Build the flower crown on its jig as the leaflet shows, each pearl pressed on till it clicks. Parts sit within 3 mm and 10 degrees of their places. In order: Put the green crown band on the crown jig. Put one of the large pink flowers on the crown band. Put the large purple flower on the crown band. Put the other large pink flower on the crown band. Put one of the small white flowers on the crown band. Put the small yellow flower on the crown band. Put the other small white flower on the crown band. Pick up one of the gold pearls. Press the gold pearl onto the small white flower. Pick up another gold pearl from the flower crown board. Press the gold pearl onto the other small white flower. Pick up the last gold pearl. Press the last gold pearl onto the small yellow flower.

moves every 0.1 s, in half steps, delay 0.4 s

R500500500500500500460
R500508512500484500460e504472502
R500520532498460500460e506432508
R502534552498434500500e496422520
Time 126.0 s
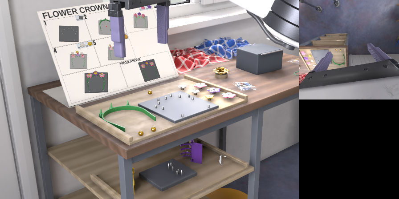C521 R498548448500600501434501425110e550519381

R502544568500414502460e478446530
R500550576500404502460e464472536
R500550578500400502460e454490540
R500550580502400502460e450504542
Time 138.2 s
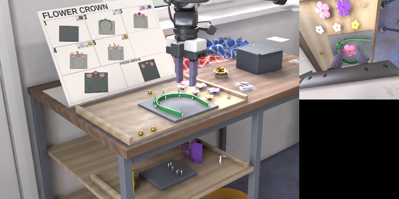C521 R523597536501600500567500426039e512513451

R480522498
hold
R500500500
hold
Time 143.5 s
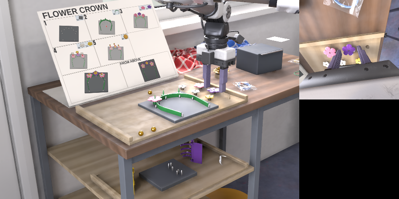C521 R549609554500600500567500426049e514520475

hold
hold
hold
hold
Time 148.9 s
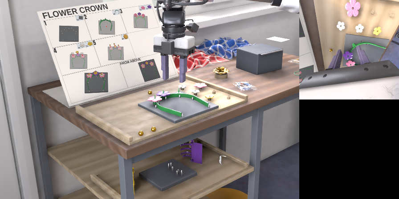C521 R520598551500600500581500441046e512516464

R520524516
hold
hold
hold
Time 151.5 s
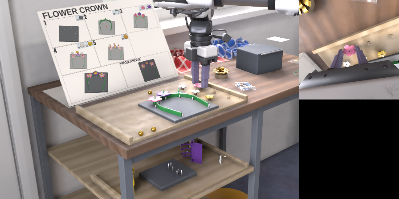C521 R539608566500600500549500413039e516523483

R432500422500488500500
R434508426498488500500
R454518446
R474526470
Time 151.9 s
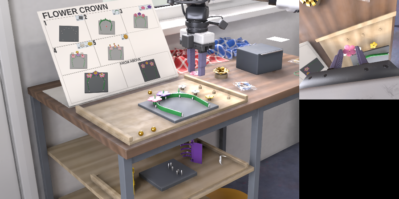C521 R535597561500600500554500416039e514517476

R490522488500500500500
hold
hold
hold
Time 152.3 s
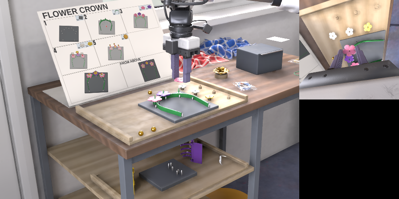C521 R522598547500600500560500420039e512516461

hold
hold
hold
R500502500
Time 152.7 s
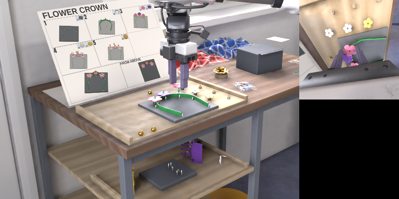C521 R521601546500600500560500420039e512517460

R500504500
R500510500
R500512500
R500514500
R500514500
R500514500
R500514500
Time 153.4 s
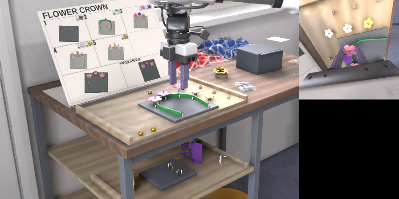C521 R521602546500600500560500420039e512518460

hold
hold
hold
R500500500500502500510
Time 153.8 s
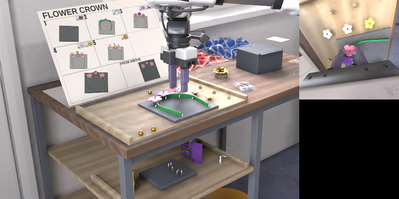C521 R521605546500600500560500420039e511519460

R500500500500502500507
R500500500500500500500
hold
hold
hold
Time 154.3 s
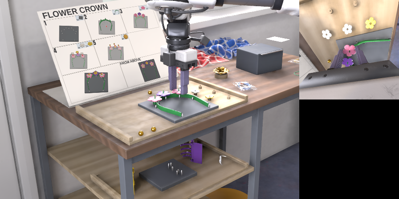C521 R521606546500600500560500420039e511520460

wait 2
R500476500500504500500
R508454504500510500500
R538458522500522500500
R568486540500530500488
R570518540500524500500
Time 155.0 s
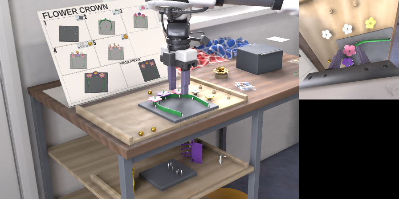C521 R521606546500600500560500420046e511520460

R548532526500512500500
R522526510500504500500
R508512504
hold
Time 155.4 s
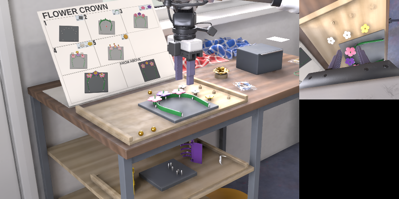C521 R528600549500600500549500413046e512516464

hold
hold
R500510500
R500520500
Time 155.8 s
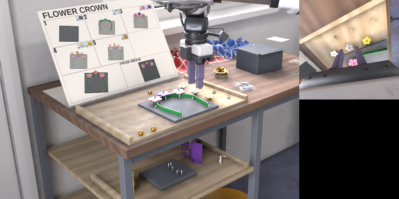C521 R534604553500600500544500410034e512519469

R500526500
R500524500
hold
R500506500
hold
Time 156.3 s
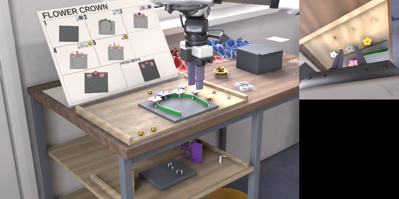C521 R534606553500600500544500410034e512520469

R500500500500500500486
hold
hold
hold
hold
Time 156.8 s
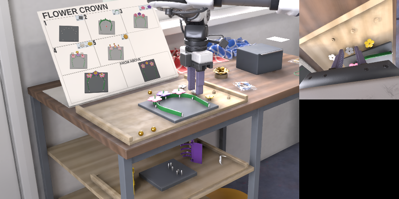C521 R534609553500600500544500410034e512522470

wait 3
R500484500500506500500e500498498
R498466500500512500500e500490494
R488444494500528500500
R474436484500544500500
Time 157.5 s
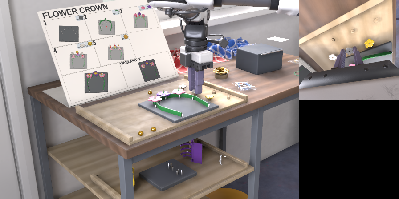C521 R534609553500600500544500410024e512522470

R450454470498556498500
R436484462498554498500
R444514468498534500500
R466526482500514500500
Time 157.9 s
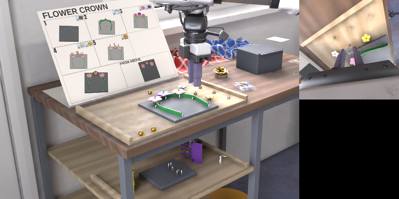C521 R533601552499600500531500405024e512519468

R488522494
R496510498
hold
hold
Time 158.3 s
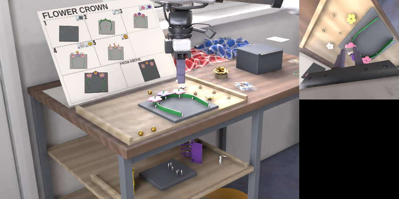C521 R522599546500600500502500400024e512517460

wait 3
R500502500
R500504498
R500510498
R502514500
R502516500
